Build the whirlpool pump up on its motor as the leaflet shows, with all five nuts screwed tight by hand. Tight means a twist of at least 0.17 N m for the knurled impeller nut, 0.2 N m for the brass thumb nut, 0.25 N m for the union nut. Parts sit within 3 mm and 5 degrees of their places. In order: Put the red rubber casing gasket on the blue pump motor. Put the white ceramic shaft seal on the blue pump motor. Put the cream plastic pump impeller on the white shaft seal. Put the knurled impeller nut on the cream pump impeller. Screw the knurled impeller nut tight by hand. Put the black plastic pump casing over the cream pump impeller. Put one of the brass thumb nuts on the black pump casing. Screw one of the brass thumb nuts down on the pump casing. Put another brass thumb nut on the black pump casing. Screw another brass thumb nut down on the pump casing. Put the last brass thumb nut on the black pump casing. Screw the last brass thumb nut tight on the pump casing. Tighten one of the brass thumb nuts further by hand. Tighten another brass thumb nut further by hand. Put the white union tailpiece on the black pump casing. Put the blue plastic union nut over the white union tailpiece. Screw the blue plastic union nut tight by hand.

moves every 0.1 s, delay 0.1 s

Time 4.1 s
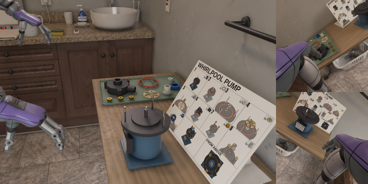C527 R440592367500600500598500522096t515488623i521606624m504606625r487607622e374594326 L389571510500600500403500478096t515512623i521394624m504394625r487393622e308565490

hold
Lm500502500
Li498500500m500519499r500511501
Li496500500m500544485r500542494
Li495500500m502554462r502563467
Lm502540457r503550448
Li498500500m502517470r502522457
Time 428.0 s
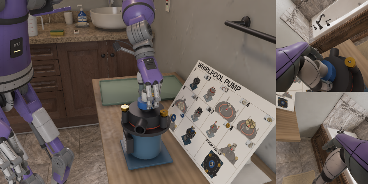C527 R429592351500600500589500455096t515488623i521606624m504606625r487607622e354587389 L509594425500600501467499594052t519487624i524420625m505421625r490457556e491508511

L498500500500524501500t492483498
L498500500499525501500t491483497i500512499
L500500501499524501500t489483497
L501500501500517500500t488483497m502509498
Lt490484497i499509498
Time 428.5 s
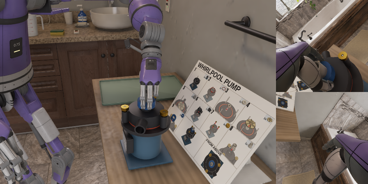C527 R429592351500600500589500455096t515488623i521606624m504606625r487607622e354587389 L508594424500600500506500600051t519488624i524421626m505422625r490457556e492518514

Lt491485498i499510499
Lm502508499
Lt493488498i500508499m501507499
Lt498495500i500503500m501503500
Lt501500500i500499500m500500499
Lt501501500i500499500m500499500
Lt500502500i500498500m500499500
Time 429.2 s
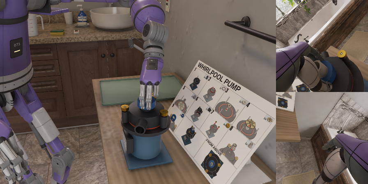C527 R429592351500600500589500455096t515488623i521606624m504606625r487607622e354587389 L508594424500600500512500599054t517489625i524420626m505420626r490457556e492520514

Lt500502500i500498500m500498500
Lt500505500i500495500m500495500r500500501
Lt499503500i500495500m500493500r500501505
Lt498502500m501496500
Lr500501505
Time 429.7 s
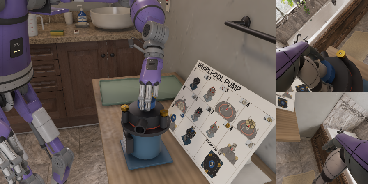C527 R429592351500600500589500455096t515488623i521606624m504606625r487607622e354587389 L508594425500600500513500599065t517493625i524414626m505413626r490458559e492520514

L501498500r500501505
L501486500r500501505
L500472500500499500500t499502500i500497500m500497500
L499469501500493500500t499507500i500492500m500493500e499475507
L498474503500486500500e498470507
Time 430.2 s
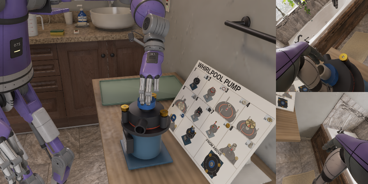C527 R429592351500600500589500455096t515488623i521606624m504606625r487607622e354587389 L508587424500600500511500599069t515495625i524411626m506411626r490459565e492517515

L497480505500481500500e496467508
L495481507500479500500
L493484510500480501500e494473510
L492484511500480501500e495485515
L492485512500479500500e496494518
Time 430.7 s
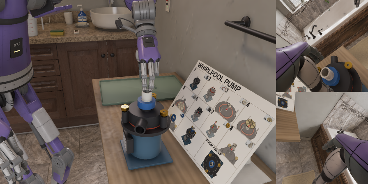C527 R429592351500600500589500455096t515488623i521606624m504606625r487607622e354587389 L506577428500600500479500598080t515501625i524406626m506406625r490459566e490502519

L492486512500479500500
L491487513500479500500
L490489514500479500500
L490489515500479500500
L490491515500480501500
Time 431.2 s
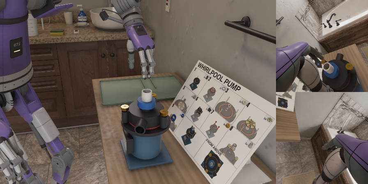C527 R429592351500600500589500455096t515488623i521606624m504606625r487607622e354586389 L501570435501600500445501583080t515501625i524406626m506406625r490459566e488498527

L489492516500480501500
L489493516501480500500e497493503
L489494516501480500500e497490499
L488495516501480500500
L488497516500480500500
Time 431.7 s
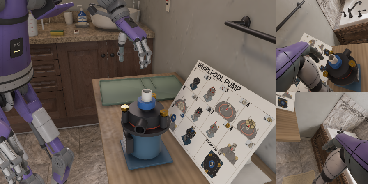C527 R429592351500600500589500455096t515488623i521606624m504606625r487607622e354587389 L496567443500600500419500558080t515501625i524406626m506406625r490459566e486496530

L489499516500480500500
L490504514501481500500
L492508512501482501500
L495507507501488500500
hold
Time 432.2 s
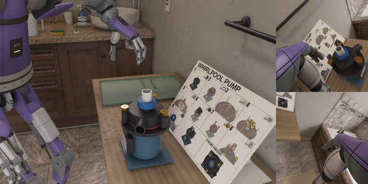C527 R429592351500600500589500455096t515488623i521606624m504606625r487607622e354587389 L491568450500600500404500529080t515501625i524406626m506406625r490459566e486495527

L500501500500499500500
L500500500
hold
hold
hold
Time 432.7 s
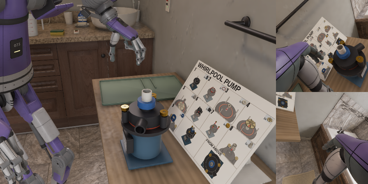C527 R429592351500600500589500455096t515488623i521606624m504606625r487607622e354587389 L490568451500600500404500526080t515501625i524406626m506406625r490459566e487495526

hold
hold
hold
hold
hold
